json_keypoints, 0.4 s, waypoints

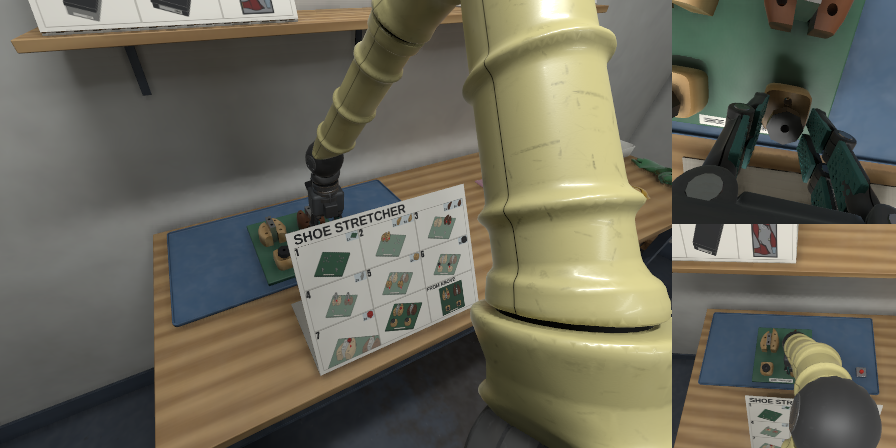R 681 -349 80, -1 0 -100, -22 -98 1, 43. Base. Head -31 39. Camera 124 -44 638, 66 -40 -63, -51 -86 0
{"arm": {"points": [681.6, -348.8, 200.4, 687.8, -318.6, 80.3, 674.0, -379.9, 80.6]}, "base": [0.0, 0.0, 0.000], "head": [-0.540, 0.686]}

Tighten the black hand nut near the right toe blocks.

{"arm": {"points": [681.3, -349.5, 199.9, 661.6, -325.7, 79.8, 700.8, -374.8, 80.1]}}
